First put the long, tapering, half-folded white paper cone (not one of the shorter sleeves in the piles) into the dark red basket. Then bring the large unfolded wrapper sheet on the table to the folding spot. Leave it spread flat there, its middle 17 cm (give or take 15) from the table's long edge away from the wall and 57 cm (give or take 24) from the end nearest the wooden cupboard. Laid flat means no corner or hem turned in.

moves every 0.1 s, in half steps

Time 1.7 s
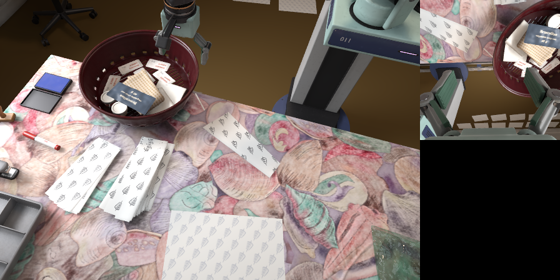C559 R486633391500600500405500531096e507583402

hold
R512512495500490500500
R532528489500476500496
R553548480500464500500
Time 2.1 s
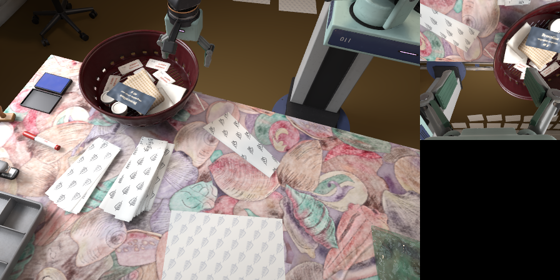C559 R489636390500600500403500523096e509584402

R569562473500458500486
R577570471500456500500
R581572469500456500490
R582572471500456500500
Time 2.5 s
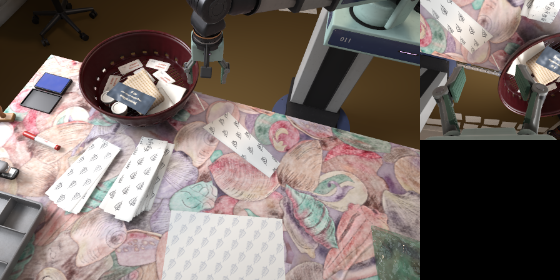C559 R502648385500600500400500496073e521595398

R580572470500456500490
R580574470500458500500
R578574469498458499489
R577578471498456499500
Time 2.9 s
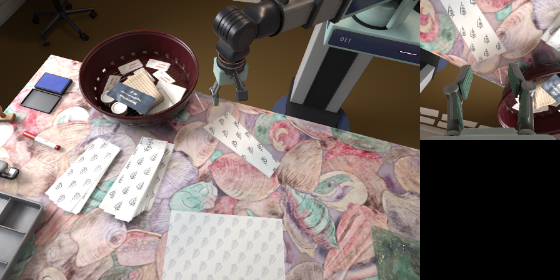C559 R516661380500600500404500470054e534606394

R573580474498456499496
R565586476500456500500
R557590478500456500500
R542588483500456500500
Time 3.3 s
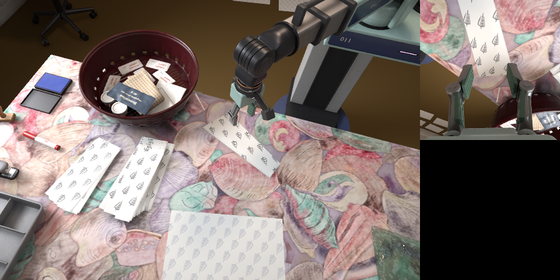C559 R527676375500600500416500446051e545619391

R529580489500456500500
R515558495500466500500
R505532499
hold
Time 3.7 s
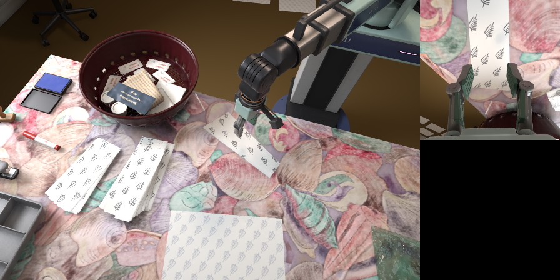C559 R530686374500600500427500431051e549628390

hold
hold
R500522500
R503548499
R504576498
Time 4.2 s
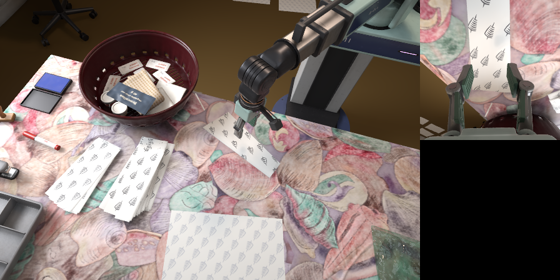C559 R530689374500600500427500432051e549631390

R504586498
R501582498
R500570500
R500550500
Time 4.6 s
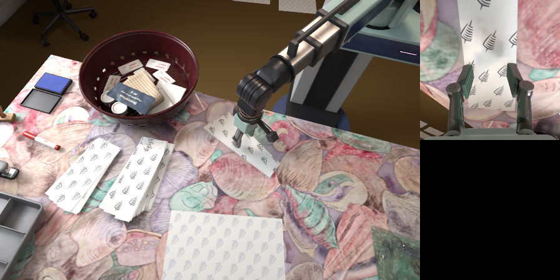C559 R530703374500600500427500432051e549643390

R500532500500500500487
R501514498
R501504498500500500474
R502502497
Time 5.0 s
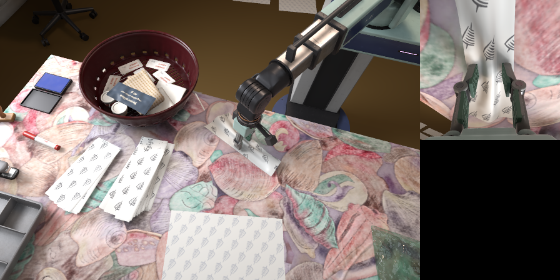C559 R530706374500600500427500432027e549646390

R502504497500500500490
R502504497500500500490
R502506497500500500491
R502506497498500499492
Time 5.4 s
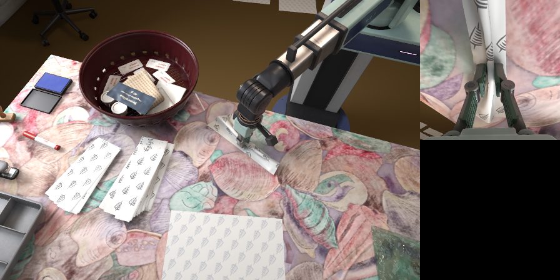C559 R531706374500600500427500432009e549646390

R502506497498500499495
hold
R502508497500500500500
hold
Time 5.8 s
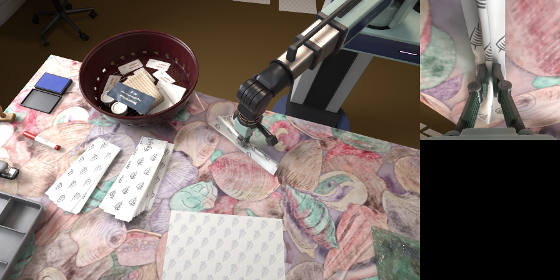C559 R531706373500600500427500432006e549646390

hold
hold
R501478498
R500446500500500500490
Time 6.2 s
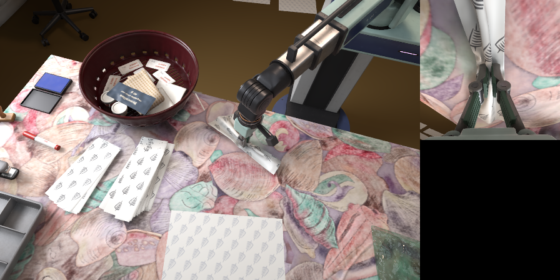C559 R531706373500600500427500432003e549645389

R497408501
R495384504
R491374507
R488374509
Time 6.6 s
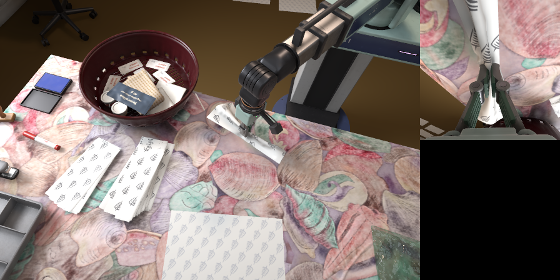C559 R530688374500600500427500432002e549630390

R483382513
R480396514
R485430510
hold
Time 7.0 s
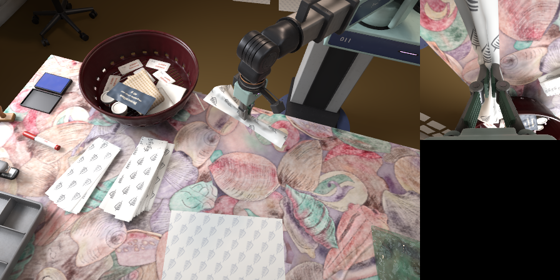C559 R527669376500600500427500432002e547615392

R497490501
hold
hold
R474500517
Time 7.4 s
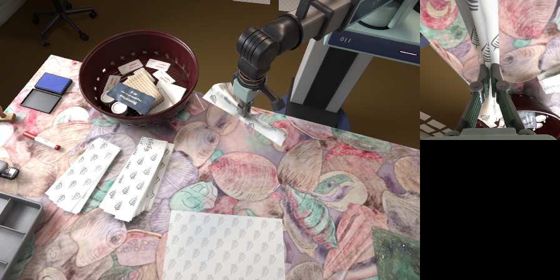C559 R527668376500600500427500432002e546614392

R447498536
R417498555
R404498564
R397498569
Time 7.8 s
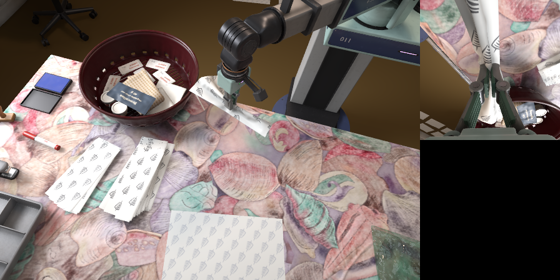C559 R515668384500600500427500432002e535613398

R396496571
R393496572
R395496573
R393498572
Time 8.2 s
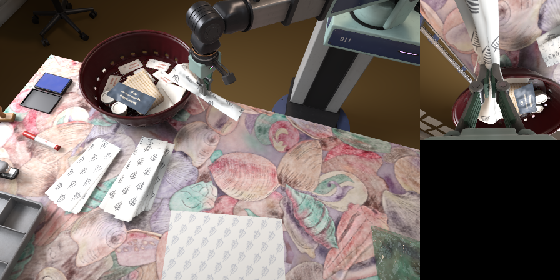C559 R497667396500600500427500432002e519613408

R396498571
R394498570
R396496571
R393496572
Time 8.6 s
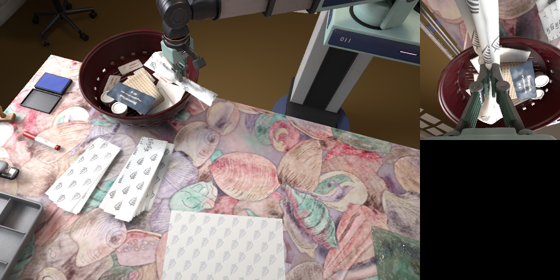C559 R478667409500600500427500432002e501612418

R396498571
R394502570
R397510569
R401530567
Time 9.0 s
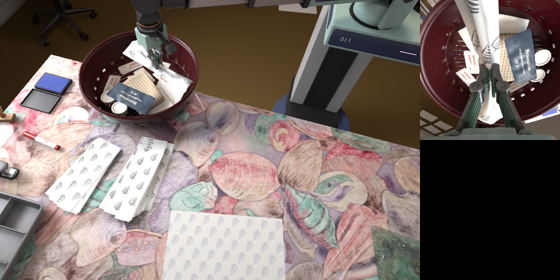C559 R460667422500600500427500432002e484612428

R408552562
R424578550
R443596538
R465598524
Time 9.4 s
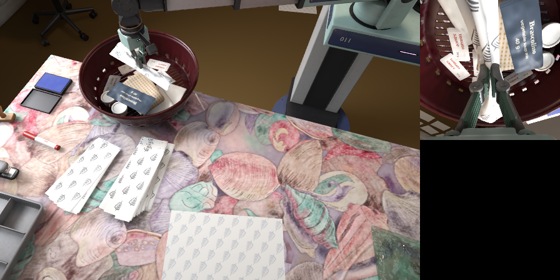C559 R446679431500600500427500432002e470622436

R483590513
R494570506
R499552502
R500530500
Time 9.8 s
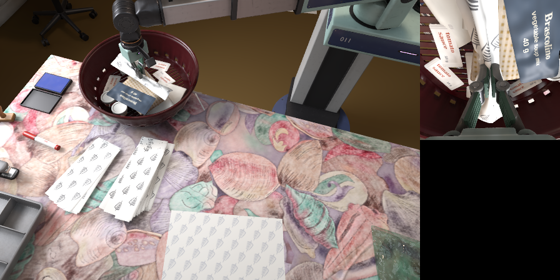C559 R444692433500600500427500432002e468634438

hold
hold
hold
R501500498500500500540
R500500500500500500540
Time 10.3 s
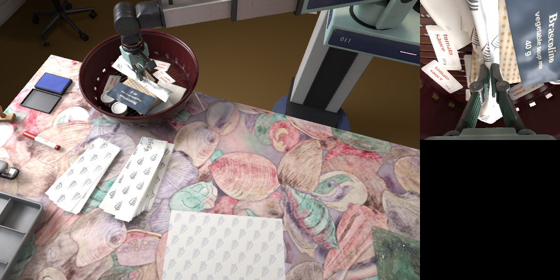C559 R444694433500600500427500432002e468636437

R500500500500500500540
R500500500500500500540
R500500500500500500537
hold
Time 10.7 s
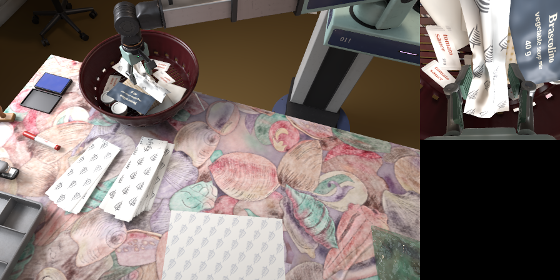C559 R444694433500600500427500432055e468636437

hold
hold
hold
hold
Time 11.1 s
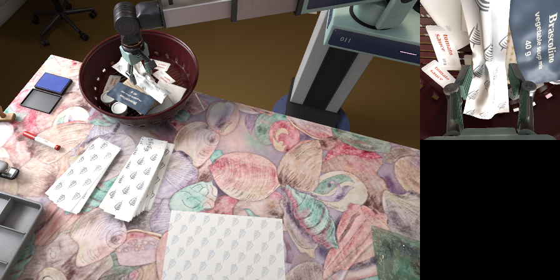C559 R444694433500600500427500432055e468636437

hold
R501468498
R504434493
R511400477
R522392459500502500500
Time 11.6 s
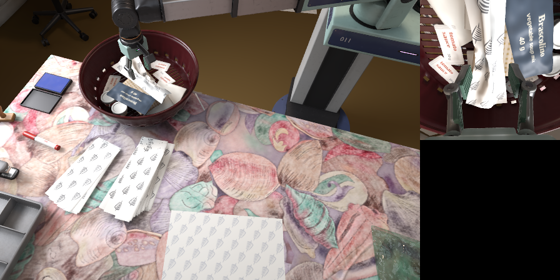C559 R444685432500600500427500432055e469628436

R534402434500512500500
R546424413500522500500
R556454393500528500500
R561478385498530499500
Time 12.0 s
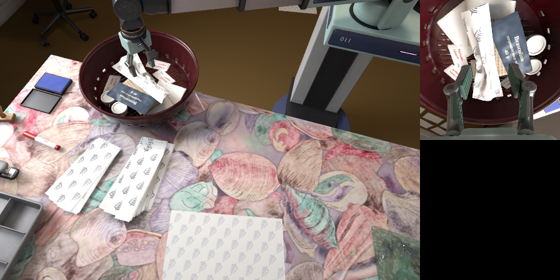C559 R451670418499600500420500439055e476615424

R562496383498530499500
R563502381498530499497
R564506380500530500497
R564506380500530500500
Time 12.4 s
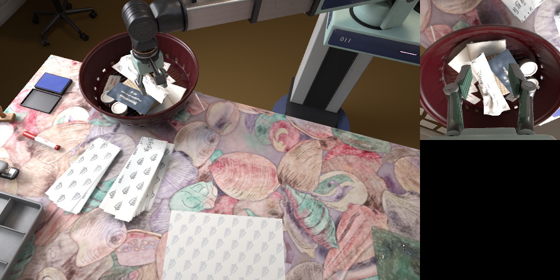C559 R462670397500600500411500455052e485615406

R562508379500530500495
R561506380498530499490
R563506381498528499500
R563506381498528499495
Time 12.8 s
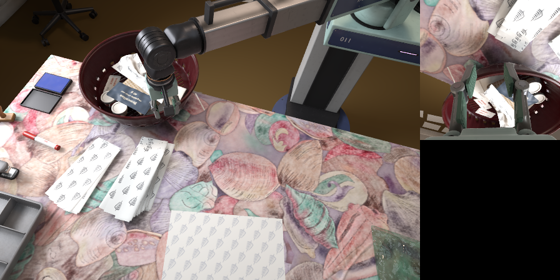C559 R473671376500600500404500472042e495616388

R564506380500530500500
R564508380500530500494
R564508380498530499500
R563506381498530499495
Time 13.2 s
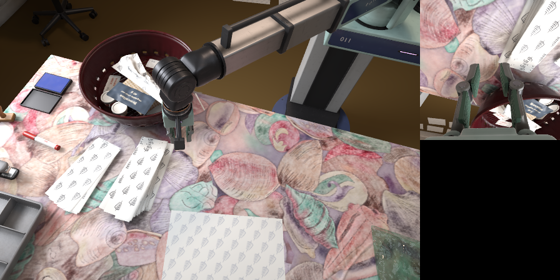C559 R484672355499600500401499490031e504617369

R563506381498530499500
R564506380500530500494
R564506380500530500500
R562506379500530500500
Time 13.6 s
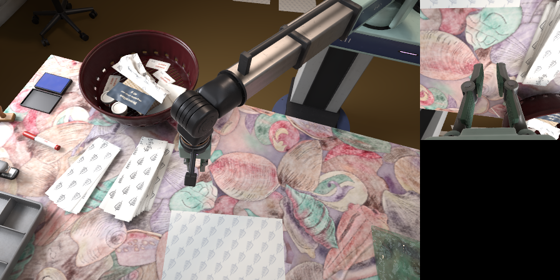C559 R495673333500600500400499508020e513618350

R561506380498530499500
R561506380498530499500
R563510381498530499500
R563516381500530500500
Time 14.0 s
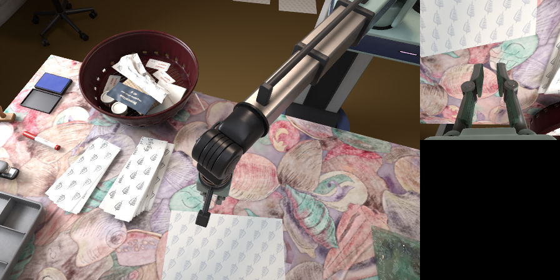C559 R505675312500600500404500526020e522619331

R560532387500530500500
R554548397500530500500
R540564424498528499500
R527566451498528499500
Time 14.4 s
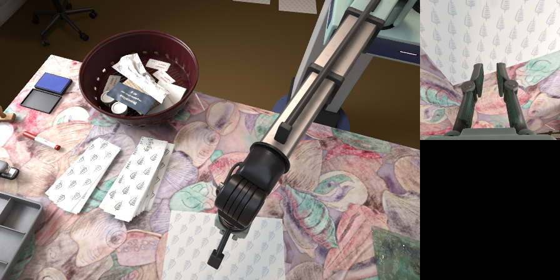C559 R515682294500600501410499544020e529625314

R513548478
hold
R501506498
R500500500500502500500
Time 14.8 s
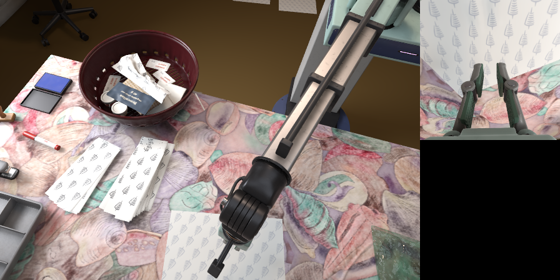C559 R516688291500600500414500551020e531631312

hold
hold
R499534502
R499566502
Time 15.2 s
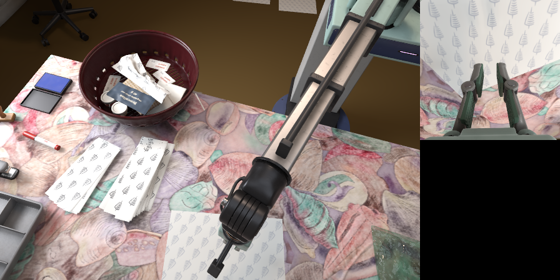C559 R516689291500600500414500551020e531632311

R499590502
R500586500
R500566500
R502544501
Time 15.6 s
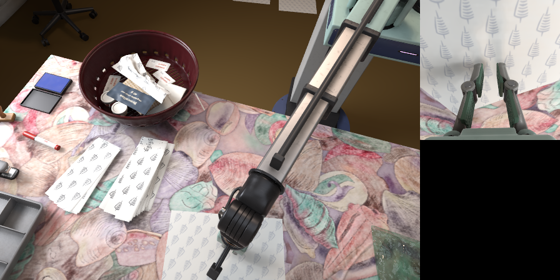C559 R516704291500600500414500551020e530645311

R507524509
R516510521
R529504538500502500500
R542504555500504500500
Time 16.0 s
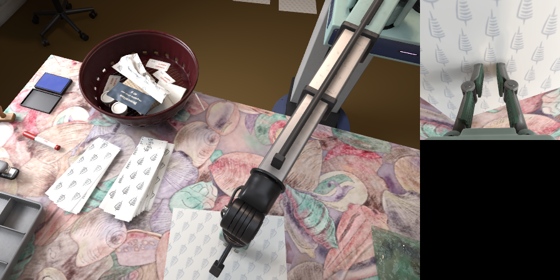C559 R518706294500600500414500552020e533647314

R558504576500508500500
R570504590500508500500
R576504600501508498500
R579504602501508498500
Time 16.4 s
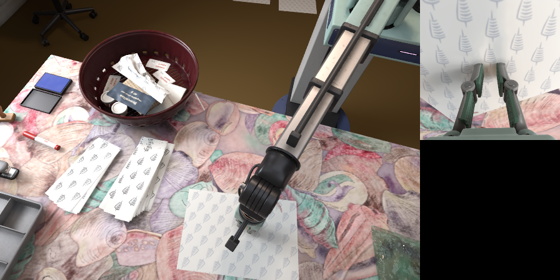C559 R529706308499600499417500555020e544647329

R580504605501508498500
R581504603501508498500
R581504603501508498500
R581504603501508498500
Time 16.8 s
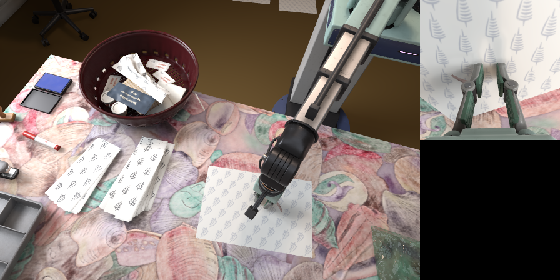C559 R543706325500600499419500559020e557646346

R580504605501508498500
R580504605501508498500
R581504603501510498500
R581504603501510498500
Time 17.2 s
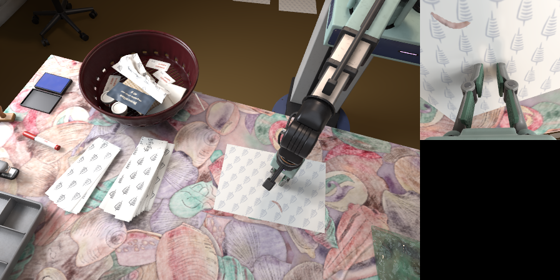C559 R556706343500600499422500563020e570646364

R575504597501510498500
R568504589501508498500
R557504573501508498500
R545504557501508498500
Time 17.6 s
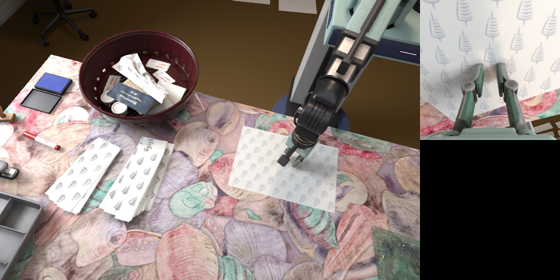C559 R568706358500600500426500567020e582645379

R528504535
hold
hold
hold
